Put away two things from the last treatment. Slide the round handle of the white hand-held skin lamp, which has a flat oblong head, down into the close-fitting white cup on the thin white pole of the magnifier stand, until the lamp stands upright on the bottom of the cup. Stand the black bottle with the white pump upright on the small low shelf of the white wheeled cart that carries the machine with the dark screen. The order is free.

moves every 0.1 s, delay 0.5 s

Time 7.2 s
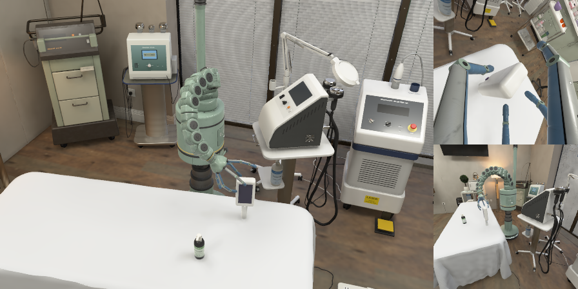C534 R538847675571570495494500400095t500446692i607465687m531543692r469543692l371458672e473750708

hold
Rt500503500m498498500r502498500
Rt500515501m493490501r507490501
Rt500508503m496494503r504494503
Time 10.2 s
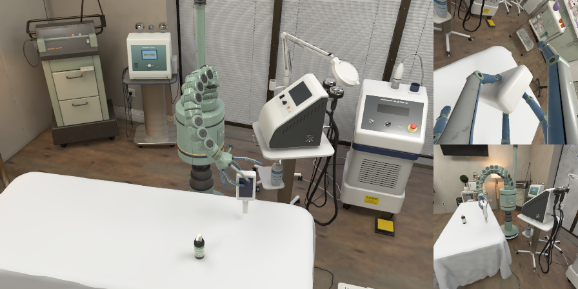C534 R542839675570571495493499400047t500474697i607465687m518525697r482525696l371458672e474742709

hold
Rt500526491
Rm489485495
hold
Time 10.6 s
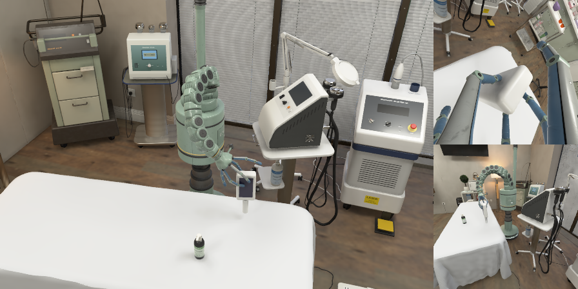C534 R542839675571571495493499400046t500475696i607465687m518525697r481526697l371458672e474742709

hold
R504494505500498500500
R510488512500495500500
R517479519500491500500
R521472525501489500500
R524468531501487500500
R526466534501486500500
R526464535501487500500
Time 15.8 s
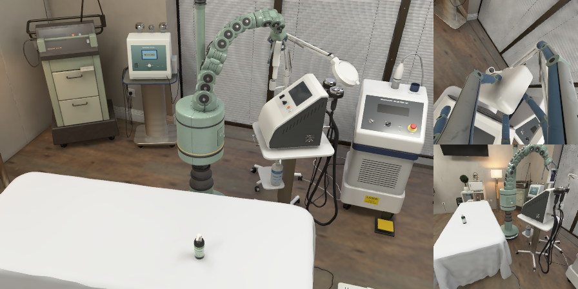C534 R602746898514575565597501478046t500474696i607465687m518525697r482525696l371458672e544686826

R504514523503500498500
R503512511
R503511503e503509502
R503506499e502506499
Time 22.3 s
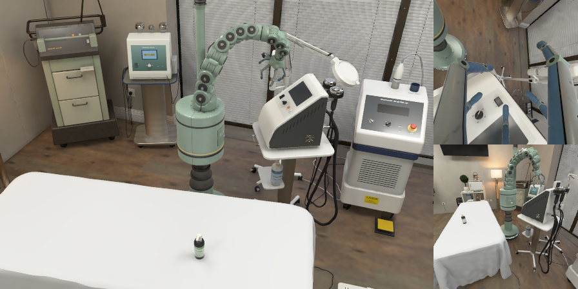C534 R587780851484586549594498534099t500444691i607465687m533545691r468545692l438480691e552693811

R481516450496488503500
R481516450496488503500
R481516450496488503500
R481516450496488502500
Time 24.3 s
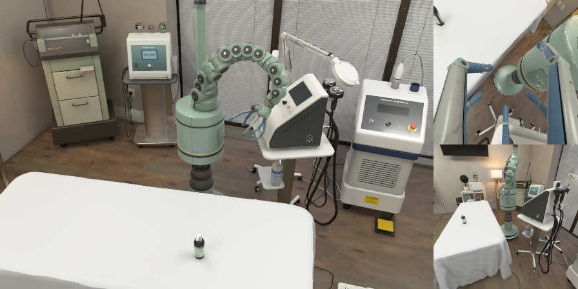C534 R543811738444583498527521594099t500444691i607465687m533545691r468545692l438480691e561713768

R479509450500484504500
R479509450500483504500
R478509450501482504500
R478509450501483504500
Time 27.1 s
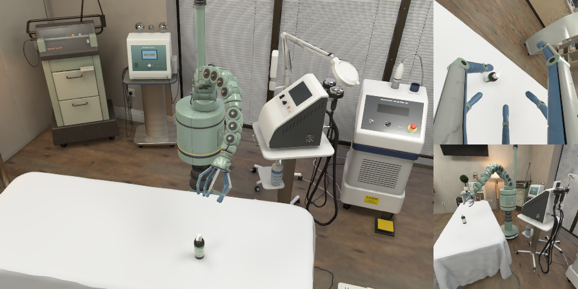C534 R497828628464571439414501551099t500444691i607465687m533545691r468545692l438480691e523735713

R500522500e501523500
R500526500e501526499
R500528500e501527499
R500525500e501526500
R500524500e500525500
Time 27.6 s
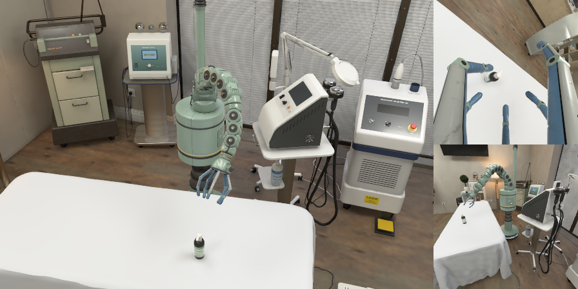C534 R497832628464571439414501551099t500444691i607465687m533545691r468545692l438480691e522737713

R500521500e500522500
R500519500e500519500
R500518500e500518500
R500521500e500521500
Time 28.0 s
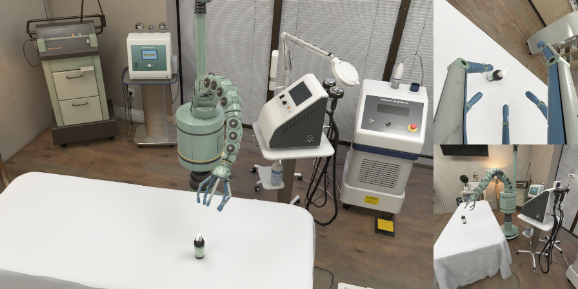C534 R497844628464571439414501551099t500444691i607465687m533545691r468545692l438480691e523750712

R500523500e500523500
R500522500e500522500
R500521500e500521500
R500521500e500521500
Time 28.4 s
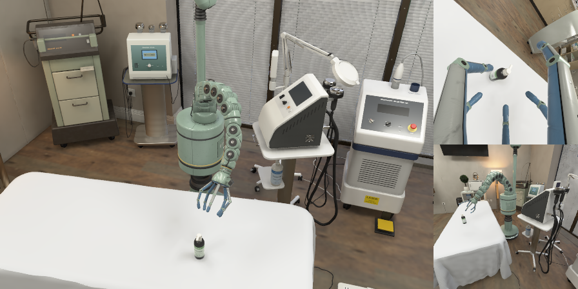C534 R497853628464571439414501551099t500444691i607465687m533545691r468545692l438480691e523759712

R500520500e500521500
R500519500e500520501
R500516500e501517500
R500511500e500512500
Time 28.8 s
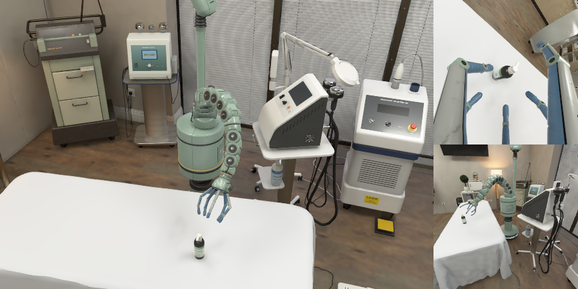C534 R497862628464571439414501551099t500444691i607465687m533545691r468545692l438480691e523769712

R500505500
hold
hold
hold
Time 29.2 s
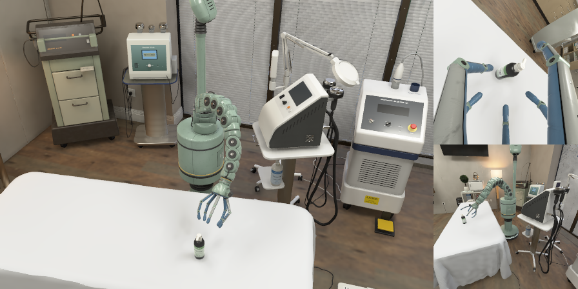C534 R497870628464571439414501551099t500444691i607465687m533545691r468545692l438480691e523775713

hold
R498503497498500502500
R495507493496500503500
R492513488493500505500
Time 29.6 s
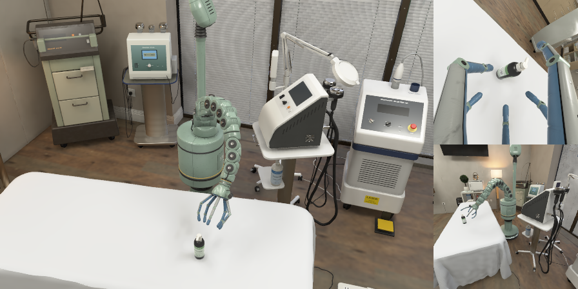C534 R497872628464571439414501551099t500444691i607465687m533545691r468545692l438480691e522778713

R490518484491500506500
R489523481493500504500
R487524478
R486522477
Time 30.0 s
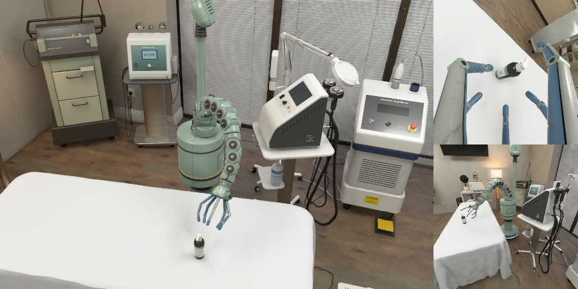C534 R496873627463569438414500551099t500444691i607465687m533545691r468545692l438480691e523781712

R486518478
R489515482
R491513485
R493509489
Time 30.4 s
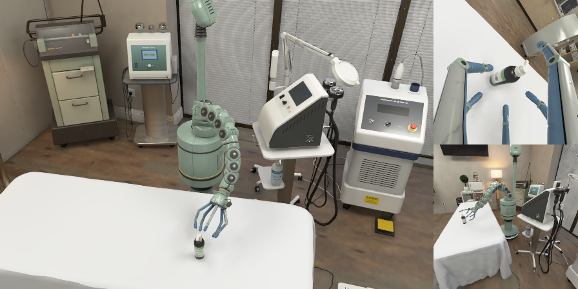C534 R491881618458561433415499552099t500444691i607465687m533545691r468545692l438480691e518796708

R495507493
R497504496
hold
hold
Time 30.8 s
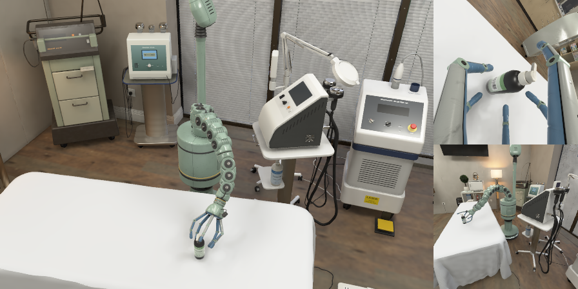C534 R487887611458561433415499552099t500444691i607465687m533545691r468545692l438480691e511803702

hold
R499500500t500507500m492489500r508489500
Rt500514502m495492503r506491502
R500500500t500507504r504494503
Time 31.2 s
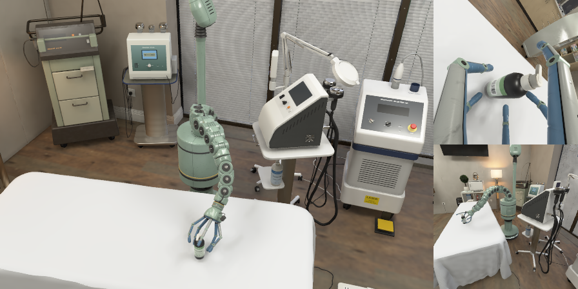C534 R485890608459561432414500552099t500444691i607465687m533545691r468545692l438480691e508807700

Rt500507504m496494503r504494503
Rt500511502m494492502r506492502
Rt500515500m493491501r507490500
Rt500517499m493490500r508489500
Rt500516498m492489499r508489499
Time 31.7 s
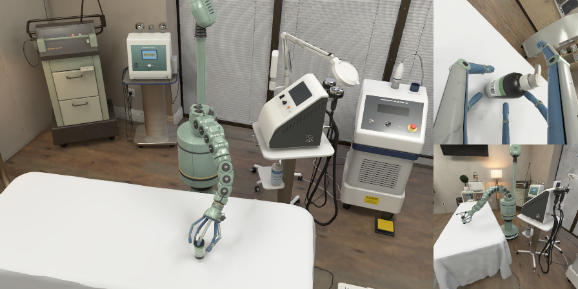C534 R485890608459561432414500552079t500454693i607465687m527537693r473537693l438480691e508807700

Rt500516498m492489499r508489499
Rt500517497m492488498r509487497
hold
Rt500517496
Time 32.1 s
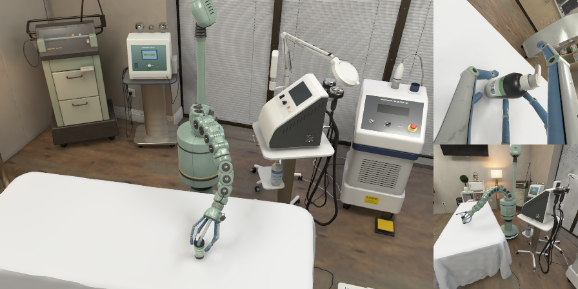C534 R485890608459561432414500552058t500467695i607465687m521529695r479529695l438480691e508807700

hold
R500498500
R500495500
R500490500
R500487500
R500483500
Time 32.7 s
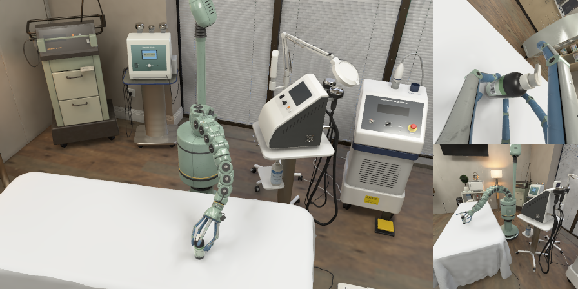C534 R485890608459561432414500552052t500470696i607465687m519526696r480527697l438480691e508807700

R500481500
R501484500
R501490500
hold
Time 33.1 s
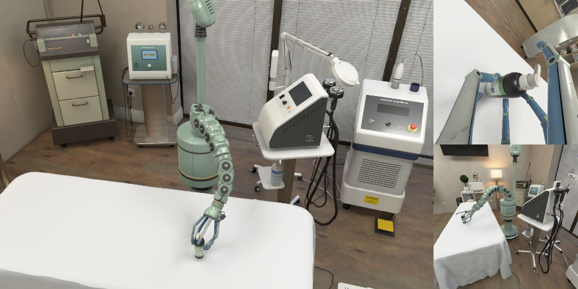C534 R485887608459561432414500552052t500470696i607465687m519526696r480528697l438480691e508805700

R500497500
hold
hold
R504496507
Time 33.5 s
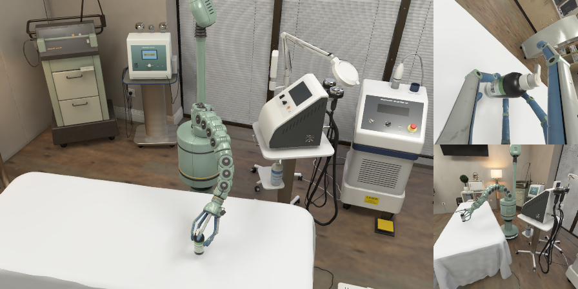C534 R485880608459561432414500551052t500470696i607465687m519526696r480528697l438480691e510798701

R509493516499501501500
R515490527500503501500
R519491537501504500500
R523491545501505500500e538484532
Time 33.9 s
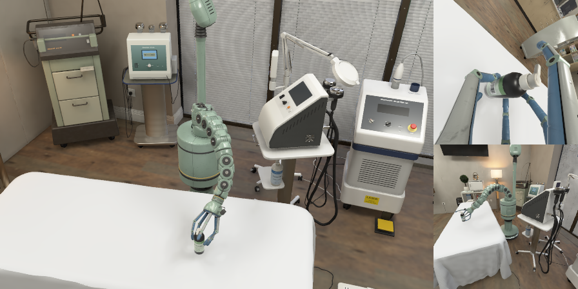C534 R485880608459561432414500552052t500470696i607465687m519526696r480528697l438480691e510798701

R524492549502505500500e540485536
R526493550502505500500
R525492551501505500500
R525492550501505500500
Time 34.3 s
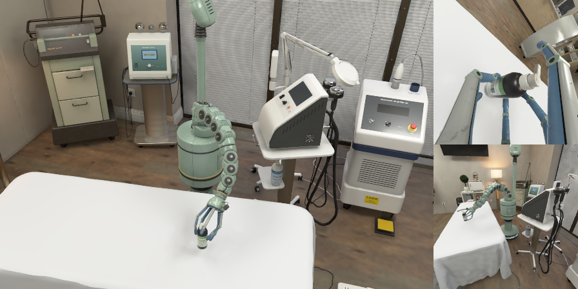C534 R490877617458560432415500553052t500470696i607465687m519526696r480528697l438480691e516794706

R525493551501504500500
R523493552501504500500
R522492553
R522495553501503501500
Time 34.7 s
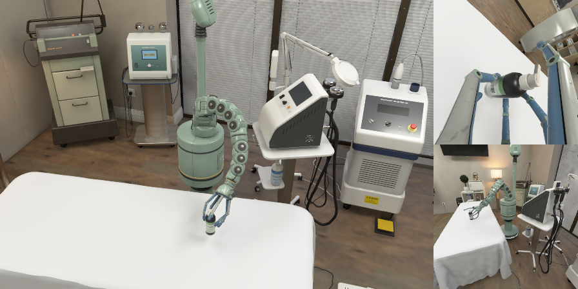C534 R500874637455561435418501557052t500470696i607465687m519526696r480528697l438480691e532788722

R521496553
R520498554500501501500
R519500554500500501500
R518503555501500501500
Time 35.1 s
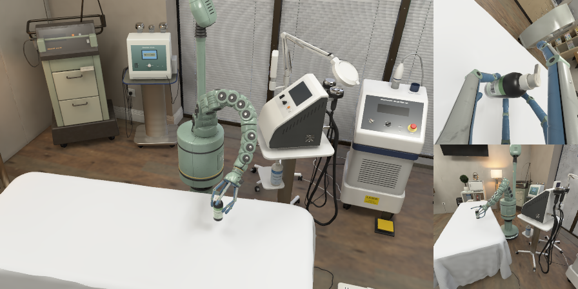C534 R511870662453561436420502560052t500470696i607465687m519526696r480528697l438480691e551782746

R518506555502499501500
R517509555501497502500
R517512554501496502500
R515516553502495501500
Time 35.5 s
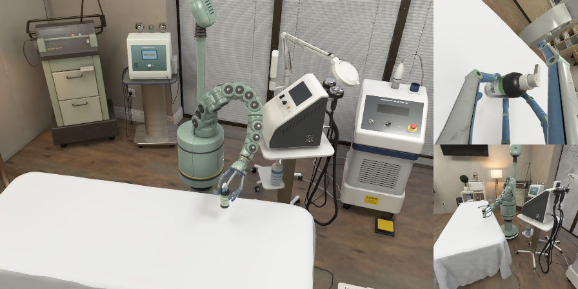C534 R518869681453560435420503560052t500470696i607465687m519526696r480528697l438480691e558781763

R514519552502494501500
R514522551502493501500
R513525550502492502500
R510527549501491502500
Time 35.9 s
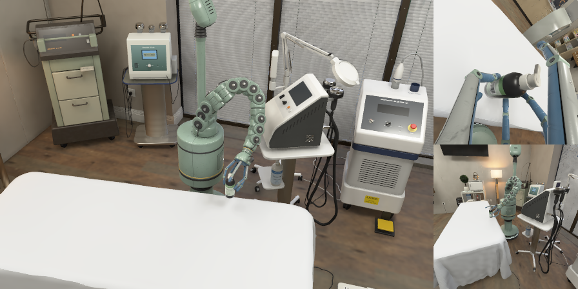C534 R526872704456559432417503556052t500470696i607465687m519526696r480528697l438480691e564783786

R509529548501490501500e487529558
R506531546501489501500
R507533545501488501500
R506536544501488501500
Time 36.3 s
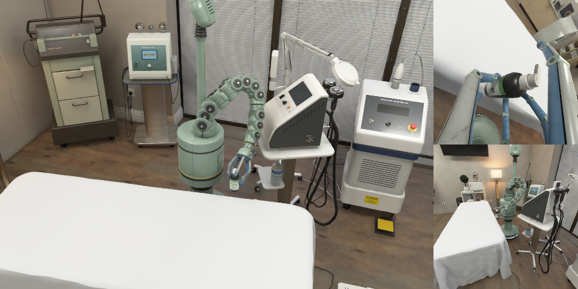C534 R532880725464560428411502546052t500470696i607465687m519526696r480528697l438480691e564789810

R506537542501487500500
R506539540502487500500
R507539540503487500500
R506538539503487501500
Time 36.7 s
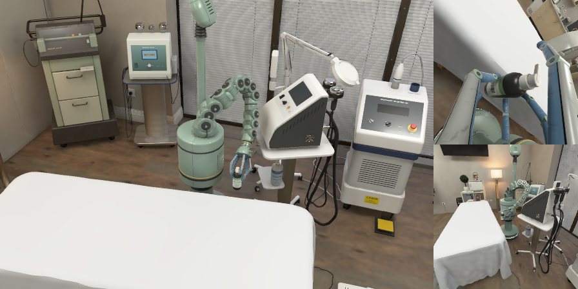C534 R537893745476559423405501530052t500470696i607465687m519526696r480528697l438480691e558803835

R506537540504486502500
R507535541504486503500e478516515
R508532542504485503500e485514514
R511527543504483503500e489512517
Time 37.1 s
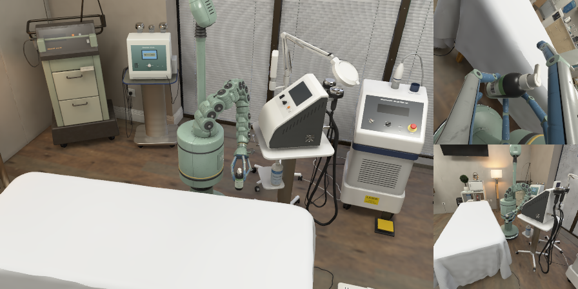C534 R541912765494559420400501508052t500470696i607465687m519526696r480528697l438480691e542822858

R515521543503482504500e491508516
R519515541502481503500e489505514
R523510540502481502500e490502513
R527505539501481501500e492500511
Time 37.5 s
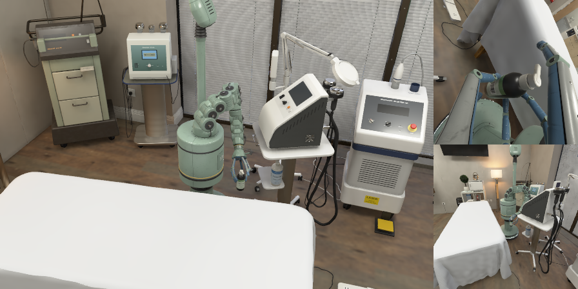C534 R545927783509562422401497486052t500470696i607465687m519526696r480528697l438480691e532830865

R530502537500480500500e492501509
R533500535500480499500e494500507
R534498532500482498500e497499503
R532498527501484497500e499501501
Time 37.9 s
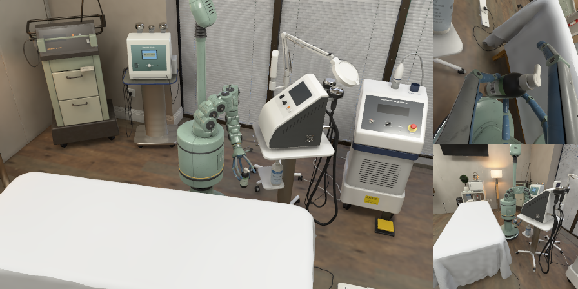C534 R553934799525565428407494463052t500470696i607465687m519526696r480528697l438480691e529833870

R529498522501486497500e501501500
R527498518500487497500
R527499516500488497500
R526502514501489497500e508505493
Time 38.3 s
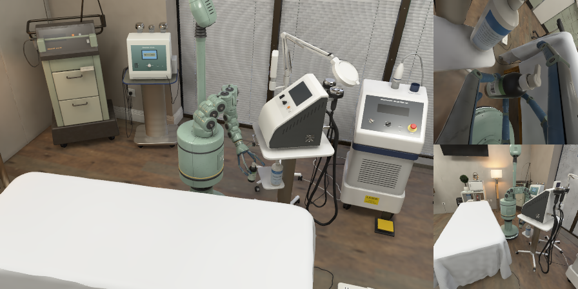C534 R567935815543564437421494439052t500470696i607465687m519526696r480528697l438480691e527833874

R524505512502489498500e509506493
R517507508502492499500
R510508504501495499500
R505509502
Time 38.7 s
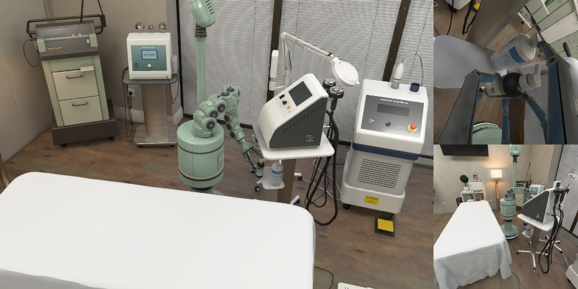C534 R582934826559562448436497423052t500470696i607465687m519526696r480528697l438480691e530834873

R502509500
R500506499
hold
hold
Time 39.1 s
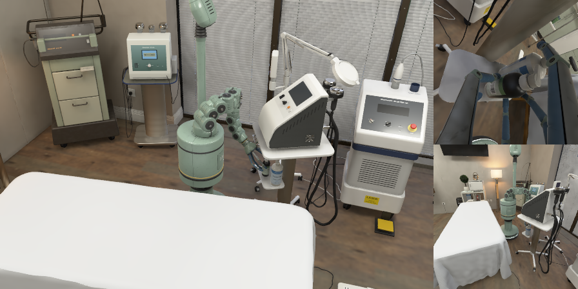C534 R590937831565562456445499417052t500470696i607465687m519526696r480528697l438480691e534837870

hold
R499502500
R499504500
R500505500
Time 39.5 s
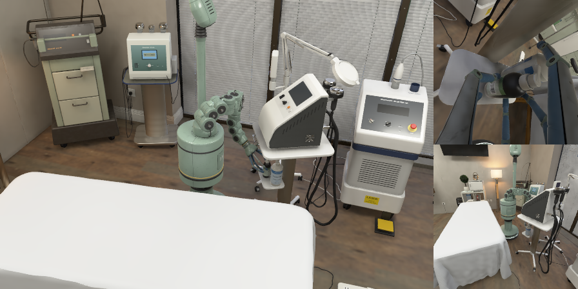C534 R591940831566562457445500416052t500470696i607465687m519526696r480528697l438480691e536839869

R501505500
R501505500
R500499501
hold
hold
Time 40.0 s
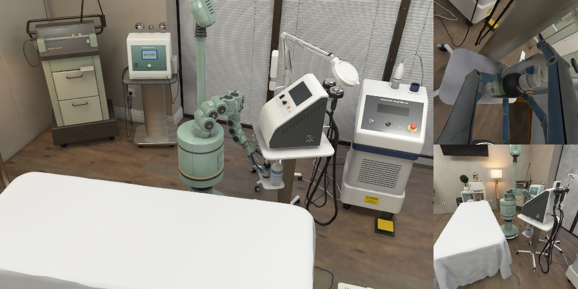C534 R590941831566562457445500416052t500470696i607465687m519526696r480528697l438480691e536840868

hold
hold
hold
Rt500490499m508511500r492511500
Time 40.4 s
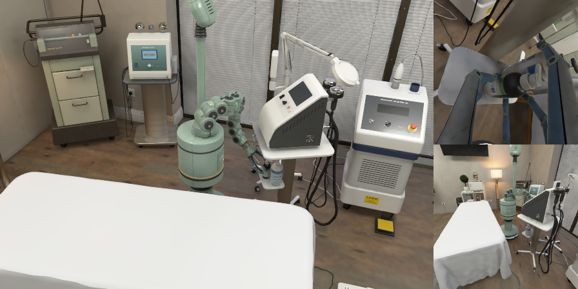C534 R591942831566562457445500416052t500470696i607465687m519527697r480527696l438480691e537841868

Rt500488499m509512500r491512500
Rm509512500r491512500
Rt500488498m506509498r494508498
Rt500490497m502503497r498503497
Rt500492497m502502497
Rt500497498m499499497r501499497
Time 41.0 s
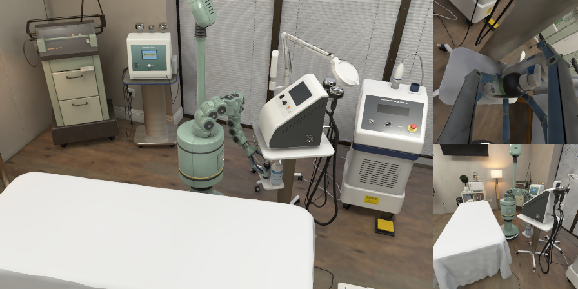C534 R591942831566562457445500416054t500470696i607465687m520527697r480528696l438480691e537841868

Rt500501499
hold
hold
R494498504
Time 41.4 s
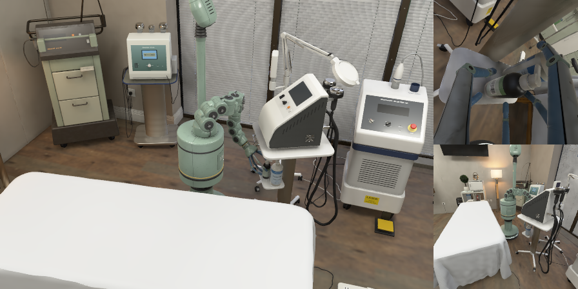C534 R591942831566562457445500416087t500451693i607465687m529540694r470541694l438480691e537841868

R488496508
R482494512
R478492515e472492521
R475491519e469491524
R473491522
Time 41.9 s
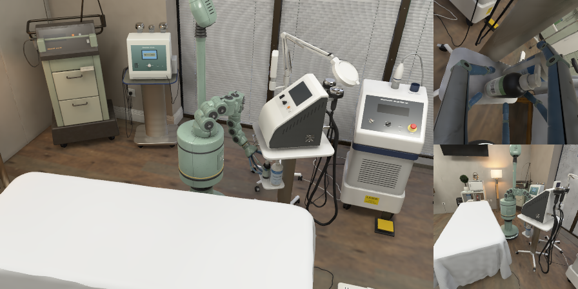C534 R591942831566562457445500416085t500451692i607465687m528539692r471540692l438480691e537841868

R476490525
R478489528
R483491526
R487493523
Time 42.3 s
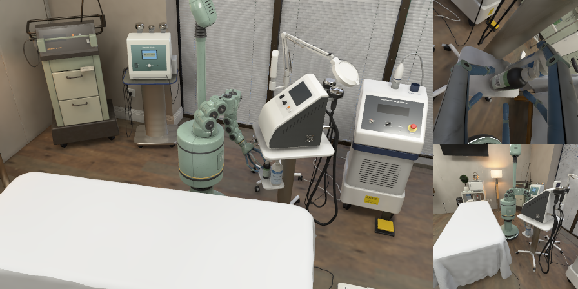C534 R582939837566562458446500416085t500451692i607465687m528539692r471540692l438480691e525838876

R491496517
R494497512
R497499505
hold
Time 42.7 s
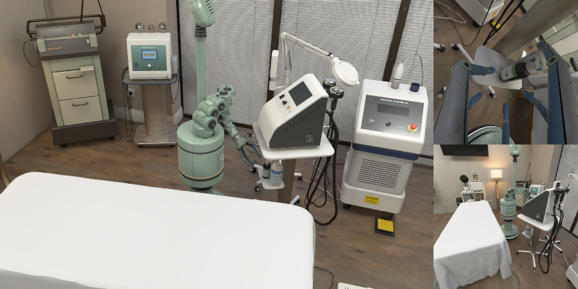C534 R573935846566562457446500416085t500451692i607465687m528539692r471540692l438480691e515834882

hold
hold
hold
hold
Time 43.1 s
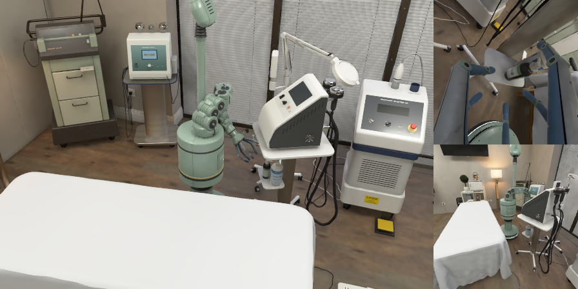C534 R569933855566562457445500416085t500451692i607465687m528539692r471540692l438480691e511832885

hold
hold
hold
hold
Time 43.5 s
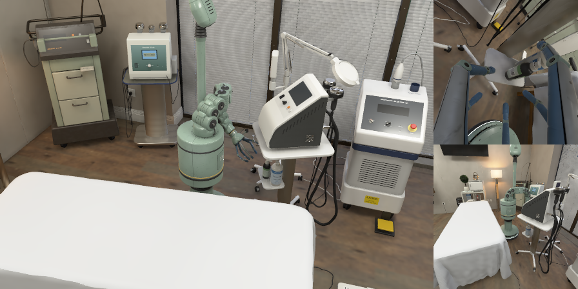C534 R568933854566562457445500416085t500451692i607465687m528539692r471540692l438480691e511832885

hold
hold
hold
hold
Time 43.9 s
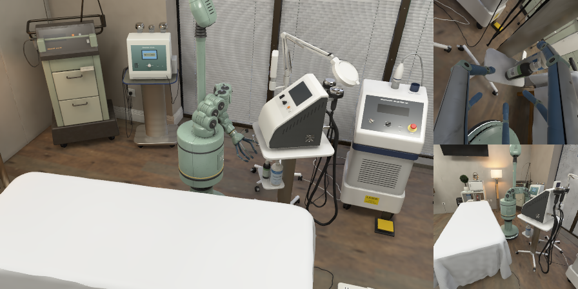C534 R568933854566562457445500416085t500451692i607465687m528539692r471540692l438480691e511832885

hold
hold
hold
hold
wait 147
done
